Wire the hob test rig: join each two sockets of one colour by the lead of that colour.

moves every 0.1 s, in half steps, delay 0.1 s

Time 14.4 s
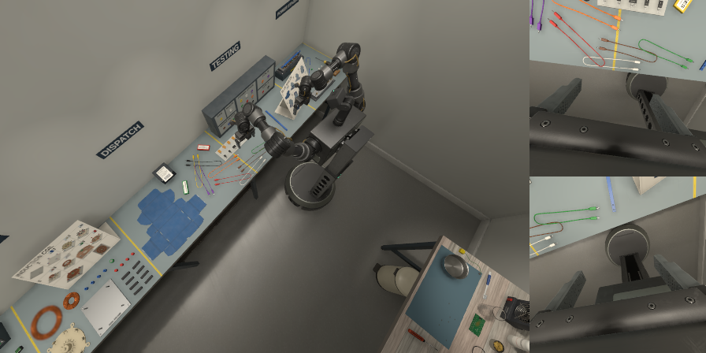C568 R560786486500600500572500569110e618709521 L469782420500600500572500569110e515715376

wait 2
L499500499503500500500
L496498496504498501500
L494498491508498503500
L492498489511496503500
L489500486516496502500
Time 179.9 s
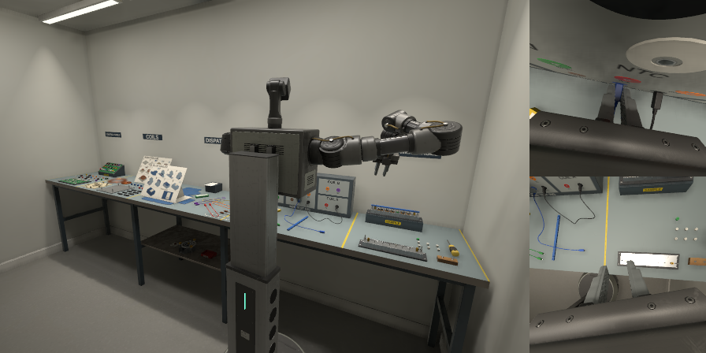C512 R644564562503590543598506480030e658513477 L565647704521588542589501455011e504555648

L501500506502500499500
L500500500499500498500e492488510
L498500497
hold
hold
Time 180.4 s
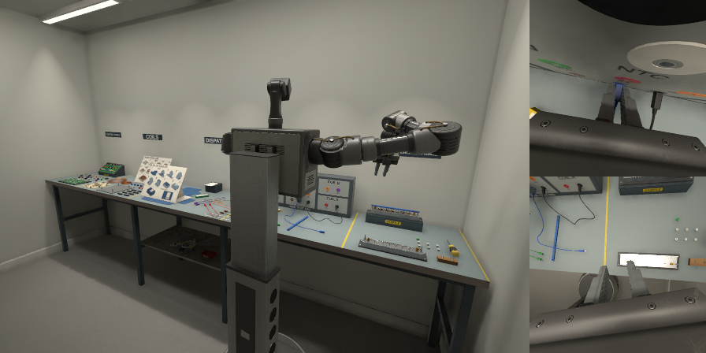C512 R645565563503591542598506480030e658513477 L565647704521588542589500455011e503553649

L503500505502500499500
L508500514504502500500
L510500517
L511500522505500497500
hold
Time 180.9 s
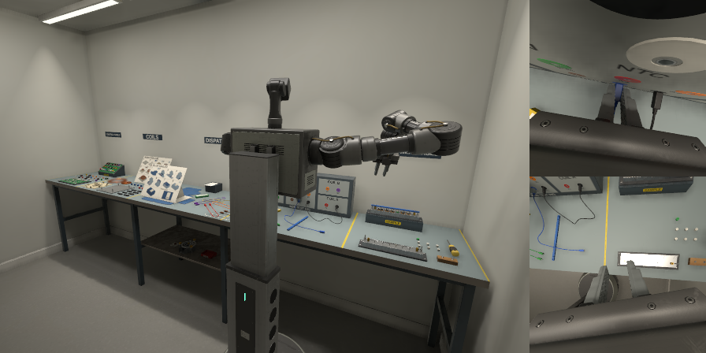C512 R644564562503590543598506480030e658513477 L565647704521588542589501454011e504554648

hold
hold
hold
L503500512505500497519
L498498504
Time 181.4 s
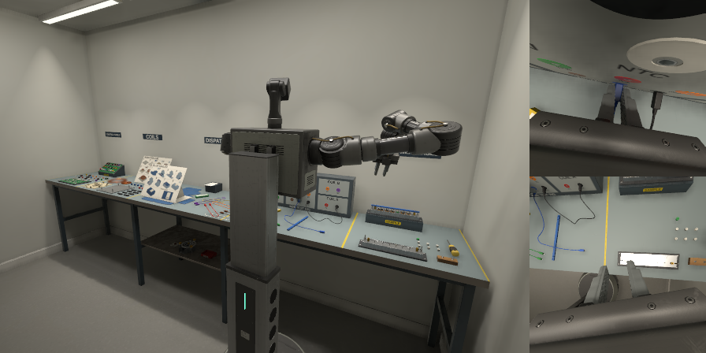C512 R644564562503590543598506480030e658513477 L565647704521588542589500454011e504555648

L492490491
L488470477502502499500
L478448464499508503500
L475438454496518505500e453436535
L477436451494528509500
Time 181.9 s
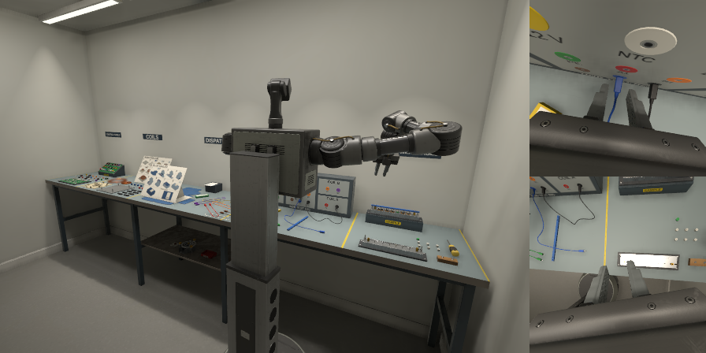C512 R645565563503591542598506480030e658513477 L562640700523588543587501452030e497549654

L482444448490534511500
L490454441489536513500
L497460434490538511500
L504468425492540510500
L509476422492540507500e495470503
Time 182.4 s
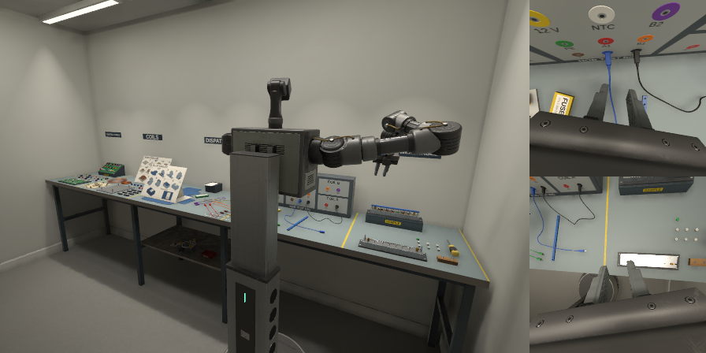C512 R645565563503591542598506480030e658513476 L559628685526592530570504428030e488534659

L518486417493540504500e506476499
L524496416494540501500e510484497
L529504417494540501500
L533506415496540500500
L533508412495540499500
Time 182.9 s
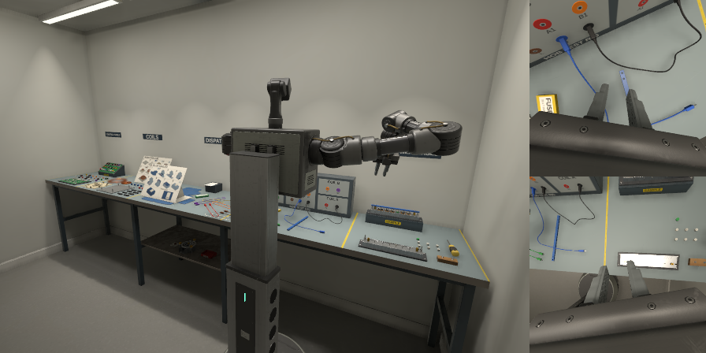C512 R645565563503591542598506480030e658513477 L565626665531594515541501409030e489529659

L533508412496538498500
L535510411495540496500
L535510411495540496500e529506487
L536508413495540496500e533508485
L535508411497540495500e536506483
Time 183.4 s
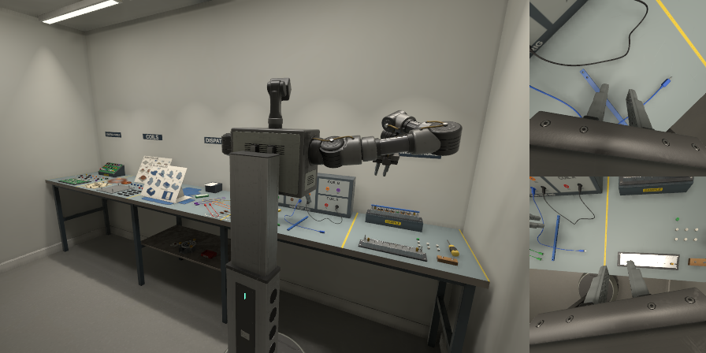C512 R645565563503591542598506480030e658513477 L573628643536593500508497400030e495532656

L534508409496538493500e532514483
L534510409498538492500e537516480
L537510407497538490500e536518478
L537516407497540490500e545522473
L539520409497538490500e541526471
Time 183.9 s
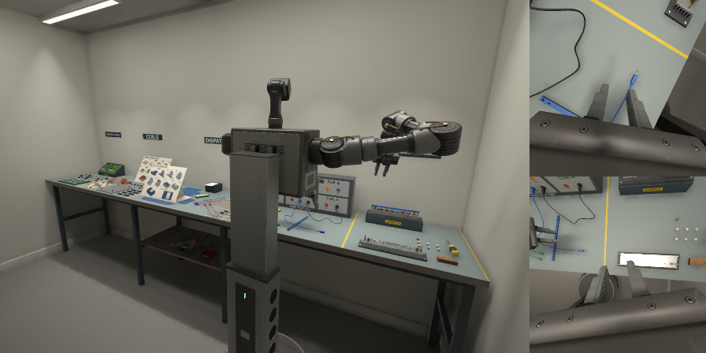C512 R645564563503591542598506480030e658513477 L582630620539591485474496403030e505535652

L539536409499538491500e548538464
L532552422501534490500e543546462
L519570439503530493500
L511564463504522495500
L505550481503514498500
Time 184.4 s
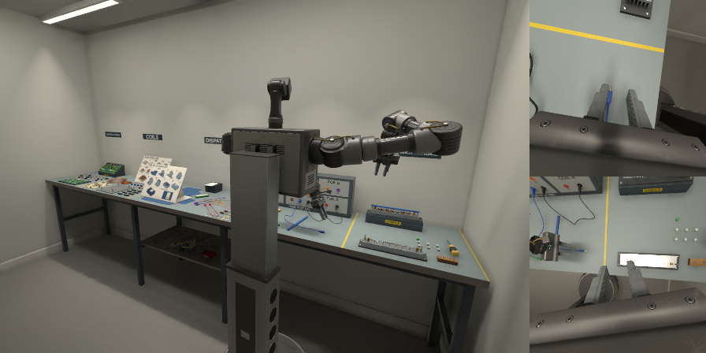C512 R645565563503590542598506480030e658512477 L590642601539588474447498415030e515544643

L502526492
L499510498
hold
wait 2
L495510508500496500500
L489524516500490500500
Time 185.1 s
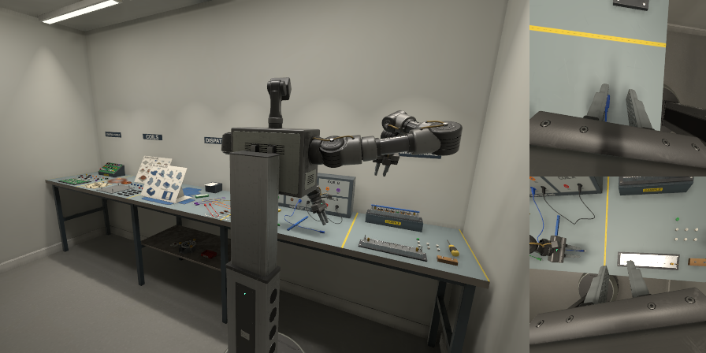C512 R645565563503591542598506480030e658512476 L591647600538588473443500418030e517549640

L482540525500484500500
L480548529502482499500
L484550524502484499500e484534500
L490546515500490500500
L497538507
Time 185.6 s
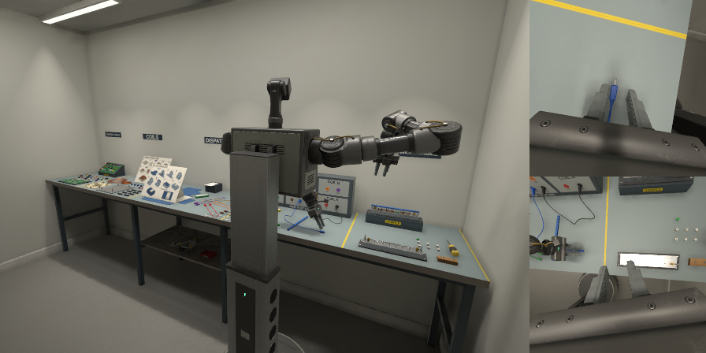C512 R645565563503591542598506480030e658512476 L587657605541588479453500412030e513557641

L501530502500498500500
L502518499e496522493
hold
hold
hold
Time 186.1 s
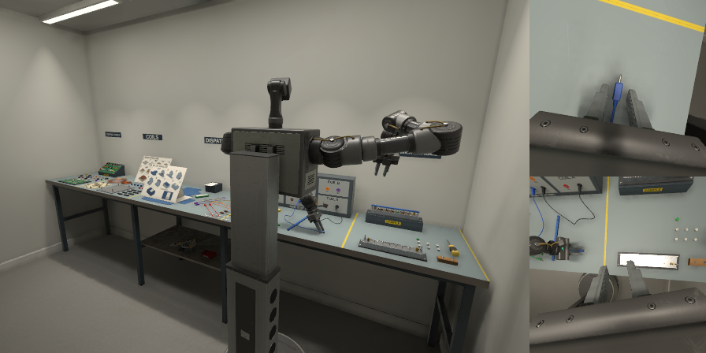C512 R645565563503591542598506480030e658512477 L587663606542588479455500410030e512562639

hold
L500500500500500500470
hold
hold
hold
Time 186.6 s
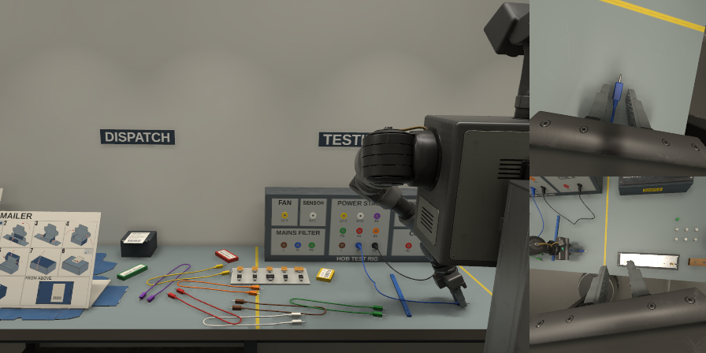C513 R732572541482591539596506529030e785520471 L661670551547588502504500400020e580570545

hold
hold
L500490498
L500472498
L490450502500498500500
L474430507498494498500
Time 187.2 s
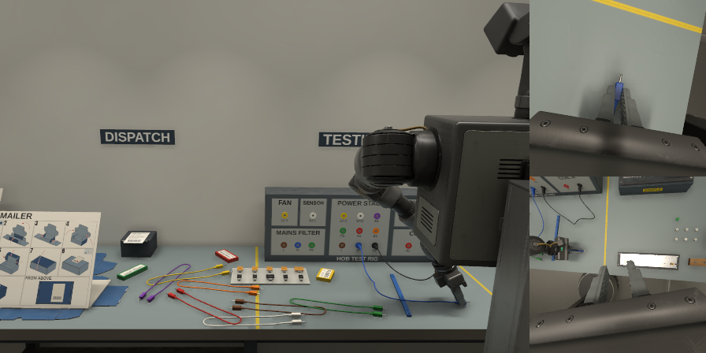C513 R732572541482591539596506529030e785520471 L661668551547588502503500400011e579568546

L453418512496490498500e437440525
L433418517494486496500e419438522
L417424520494482498500e411436516
L409428524494480498500
L405434524496478498500
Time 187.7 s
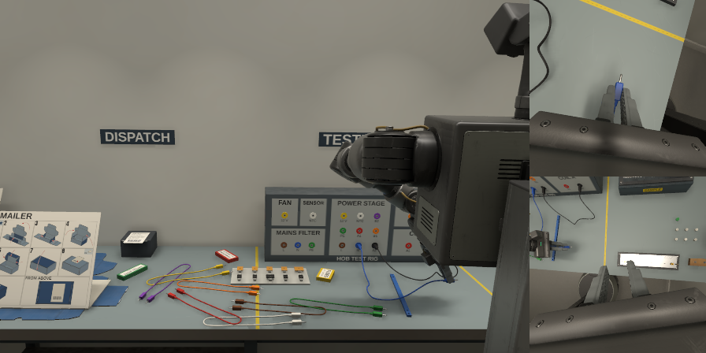C513 R732572541482590539596506529030e785520471 L649650554548588504513497401011e563554551

L401444525496476500500
L397452527498472502500e403456486
L395458529498470502500e407460480
L391464529498468502500e409464474
L389470531498468502500e413464470
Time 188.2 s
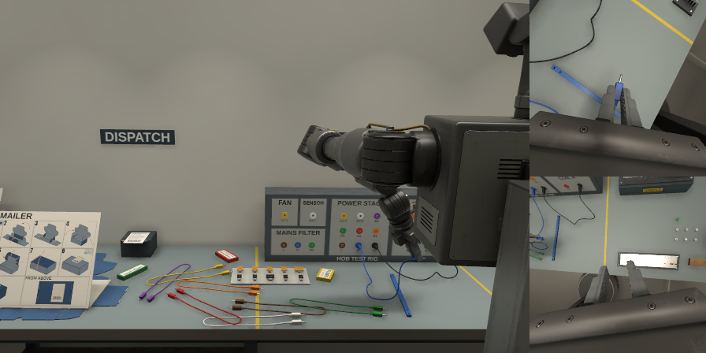C513 R732572541482591539596506529030e785520471 L624636560546588512535495406011e538543548

L388476535498466504500e414470468
L388480539498462504500e420478466
L388486541498460504500e426486461
L392492541498460504500e436488465
L396498543500460504500e446492468
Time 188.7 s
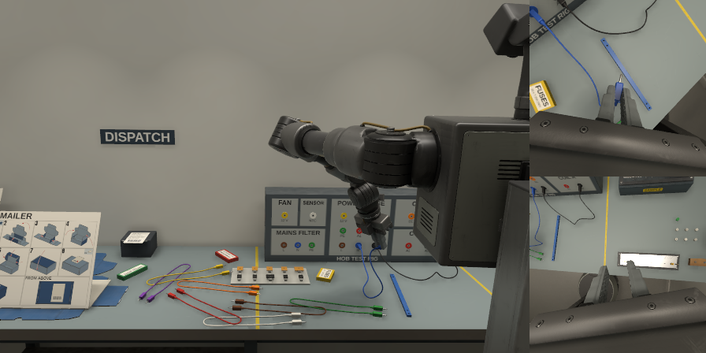C513 R732572541482591539596506529030e785520471 L596630569538589524562494422011e517537540

L400504545500460502500e452496468
L404510546500460502500e461502472
L406514548500460502500e467506478
L408520548500460504500e477510483
L410522550502460504500e483512487
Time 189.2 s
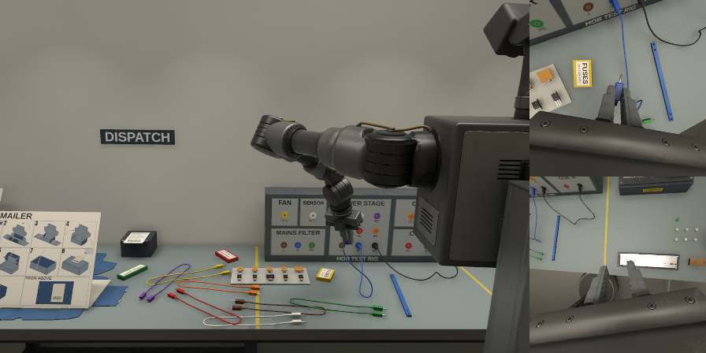C513 R732572541482590539596506529030e785520471 L571631581526590535585496447011e505536532

L412526554502460502500e488516491
L416530554502460502500e496518496
L422534554504460502500
L426536553504462504500
L434540553506466504500
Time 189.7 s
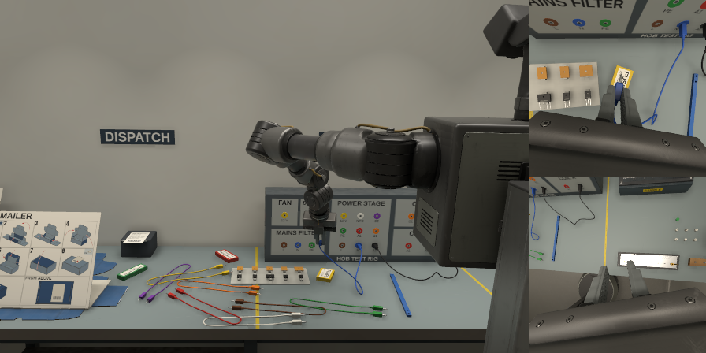C513 R732572541482590539596506529030e785520471 L550638594511590542598498479011e503540530

L444540553506472504500
L458544552504478502500
L474544551502486502500e539532524
L488542549e543528524
L498536540
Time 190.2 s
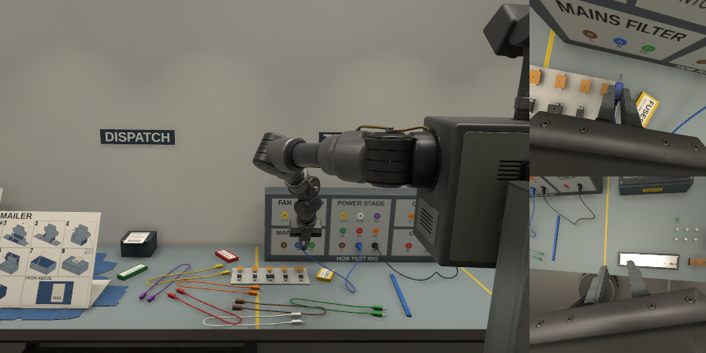C513 R732572541482591539596506529030e785520471 L537649607499589546600500501011e509549534

L499526526500500500500
L501512514
hold
hold
hold
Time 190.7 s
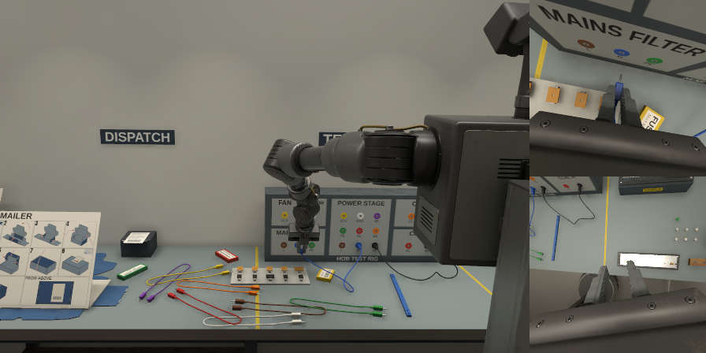C513 R732572541482591539596506529030e785520471 L537654613499588547600500502011e515553537

L496498510
L493498522
L491500528
L493500528502500500500
L495500524
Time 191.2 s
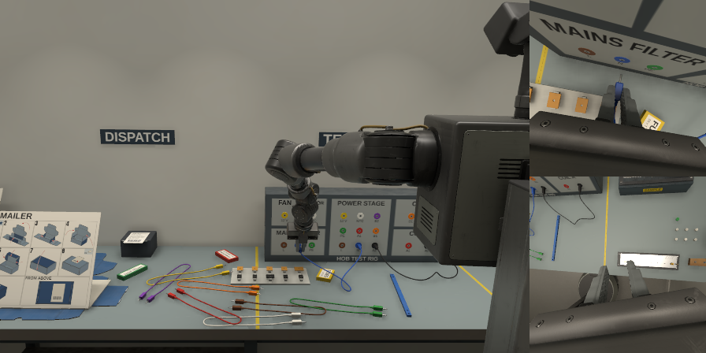C513 R732572541482591539596506529030e785520471 L536654616499589547600500502011e517554538

L499500520
L501500514
L501500512
L501498514
L501498514
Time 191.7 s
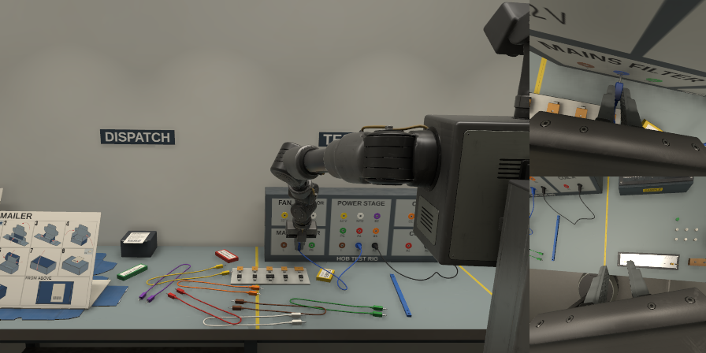C513 R732572541482591539596506529030e785520471 L535654621499588547600500502011e521556539

L501498512
hold
hold
hold
L501500516504500500500
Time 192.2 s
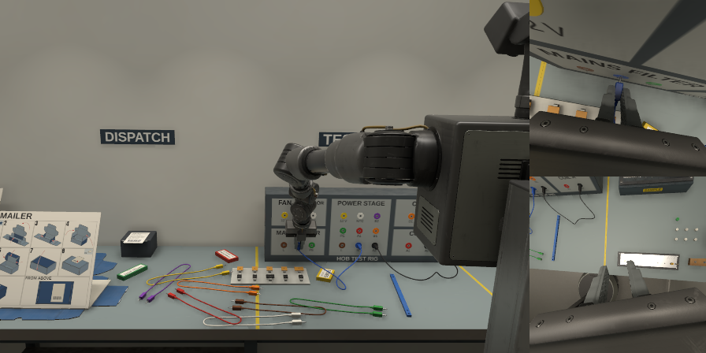C513 R732572541482590539596506529030e785520471 L535654622499588547600500502011e523557540

L501500526506500500500
L499498530506500500500
L499498532508500500500
L500498534
L499498528
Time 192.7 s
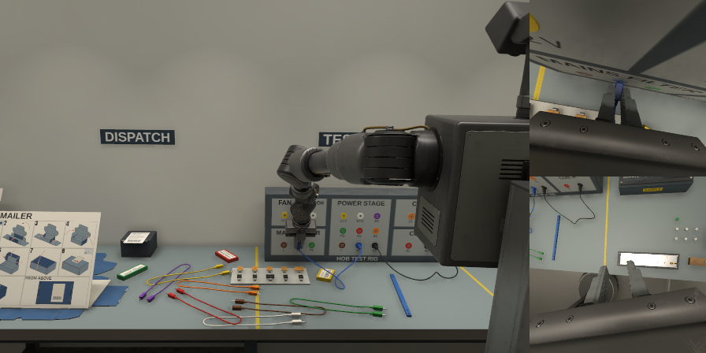C513 R732572540482590539596506529030e785520471 L535654624499588548600500502011e525558541

L501498514502500500500
L500498504500500500500
L500498498500500500500
L502500496
L502500494
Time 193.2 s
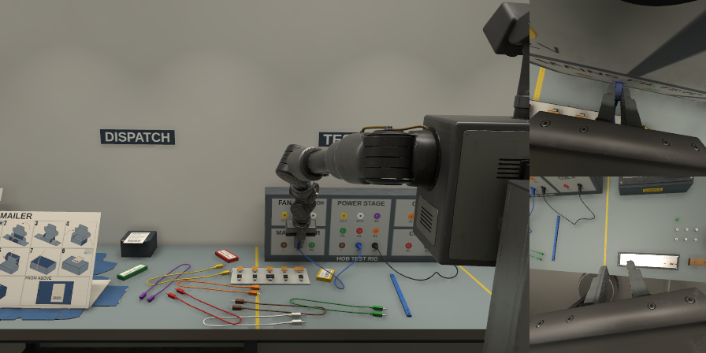C513 R732572541482591539596506529030e785520471 L535654625498588547600501502011e524557541

L504500496
L502498504502500500500
R500500500 L501498512
L501498518504500500500
L499498520
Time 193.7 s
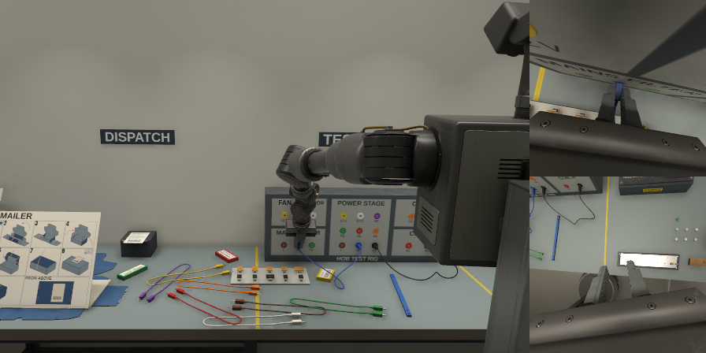C513 R732572541482590539596506529030e785520471 L535654625499588547600501502011e525558541

R500502504 L501498522
hold
hold
hold
L499498512506500500519e492492496
L498496502e480486493
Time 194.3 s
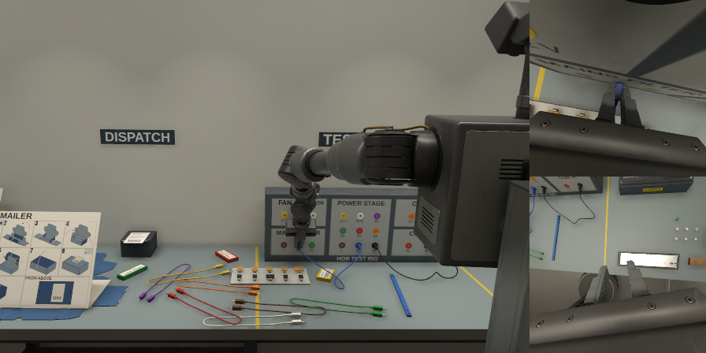C513 R732572540482590539596506529030e785520471 L535654625498588547600501502011e526558541

L500484490e465474488
L499470474e455464484
R500498496 L498448460500510498500
R498498496 L496438448494520498500
R498498498 L496442448490530500500
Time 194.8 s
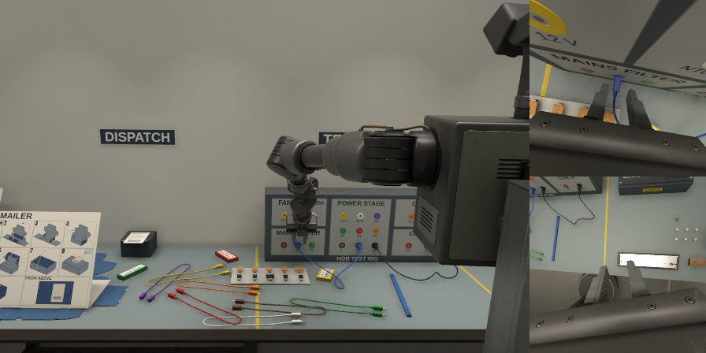C513 R732572541482591539596507529030e785520471 L535647620501587549600500498030e518551539

L500452456490536504500
L500464464490540508500
L499468468492542508500e471474479
R502500498 L495474468494542510500
L493478468494540510500
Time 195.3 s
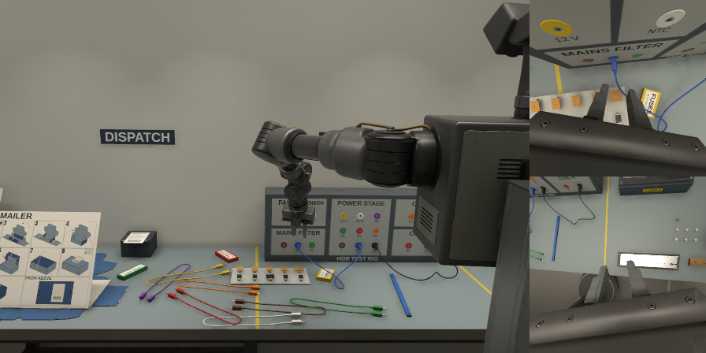C513 R732572541482591539596506529030e785520472 L534636610510591540594504467030e507540533

L491482468495540512500
L489484470495540512500
L487490471495538512500
L485492473497538512500e483492487
L483496471497540512500
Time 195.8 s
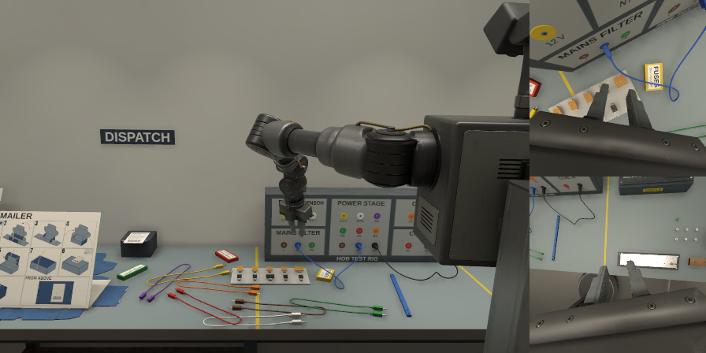C513 R732572541482591539596506529030e785520471 L532632602513594532577511437030e503535530

L483498471497540512500
L481498473497540514500e490500490
L481500475497538514500e488500491
L483502475497538514500e490494492
L483502477497538512500e494496494
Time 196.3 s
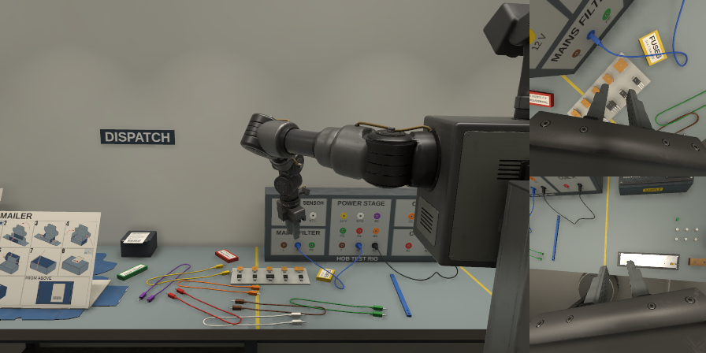C513 R732572541482591539596506529030e785520471 L527632595512596526550516415030e500535527

L481502475497540512500e490504490
L481502475497540512500e492500492
L481502477499540512500e496494494
L483504477499540512500e498496496
L481504477497540512500e490500492
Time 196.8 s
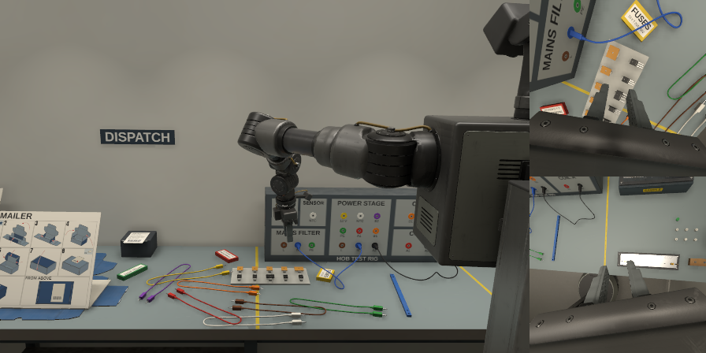C513 R732572541482591539596506529030e785520471 L523633589510598520516518403030e498534525

L483500479497540512500e494500494
L481504477496538510500e494494494
L483504477496540510500e494498494
L483502477496540510500e492502492
L483502479496540510500e492504492
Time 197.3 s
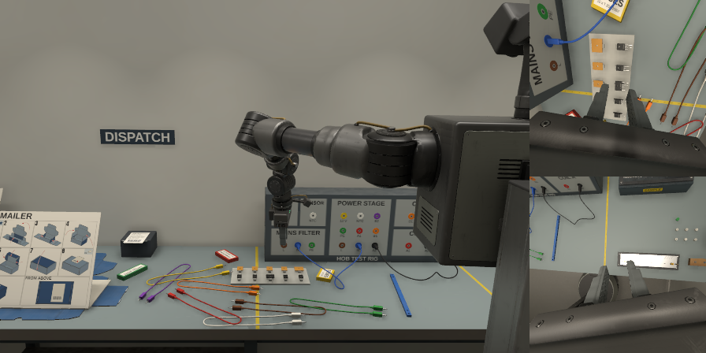C513 R732572541482591539596506529030e785520471 L518633584506599514481515403030e496533524

L483502479496540510500
L483504479496540510500
L483502477496540510500e490502490
L483502477496540510500
L483504479496540508500
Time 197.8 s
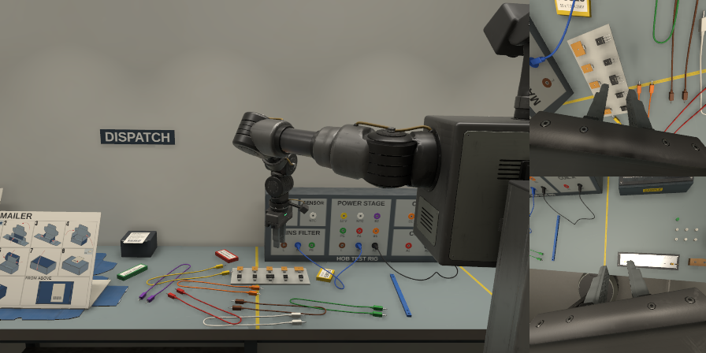C513 R732572541482591539596506529030e785520471 L514634579502599510451510413030e494533522

L483504479496540508500
L483502479494540508500e492502492
L483502479494540508500e490506490
L483502479494540508500
L483502479494540508500
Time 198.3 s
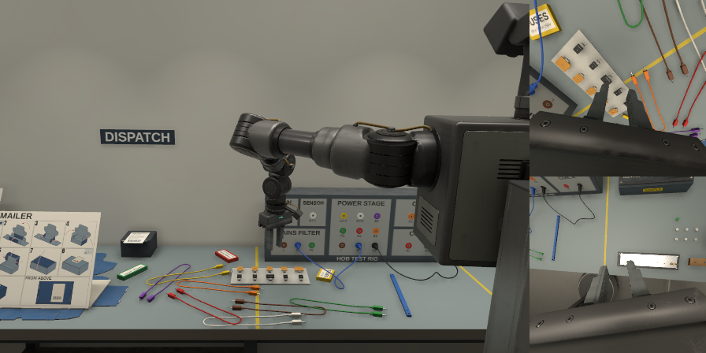C513 R732572541482591539596506529030e785520471 L510635573498600506422502438030e493534520

L483502479494542508500
L483504477494540508500e492506490
L483502477494540508500e487508487
L483502477494540508500e491512488
L483502479492540506500e490508490
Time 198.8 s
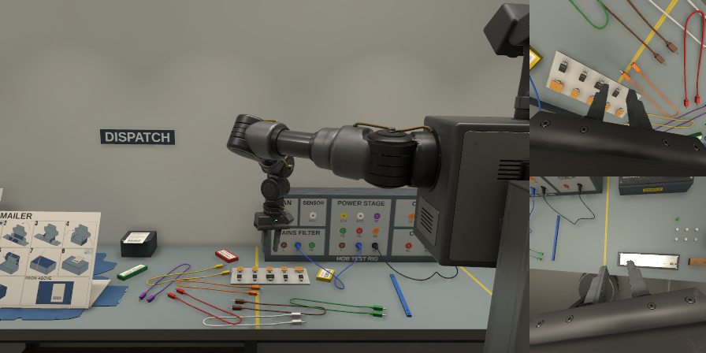C513 R732572541482591539596506529030e785520471 L505635567492600503405494469030e491534518

L483504479492540508500e492506492
L483504479492540508500
L485502479492540508500
L483500479492540506500
L483502477490540506500
